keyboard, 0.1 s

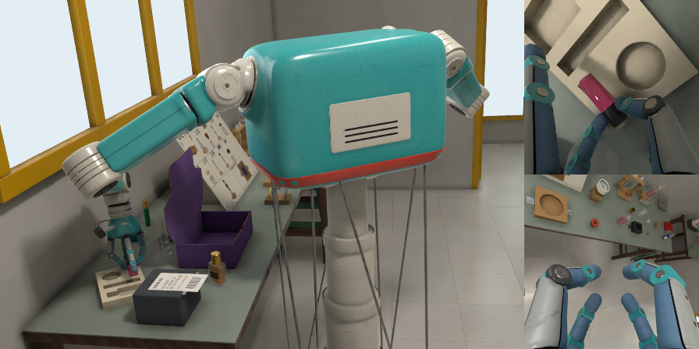R 270 336 1913, -39 66 65, 78 -14 61, 36, tips 0 -24 123, 25 0 123, 0 25 123, -25 0 123. L -392 653 1345, 8 98 -19, -93 0 -36, 15, tips 0 14 123, 85 0 117, 0 -14 123, -75 0 122. Base. Camera 685, -3 31 95, 100 8 0

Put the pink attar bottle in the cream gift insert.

L> x15 thumb 0 6 3 middle 0 -7 4
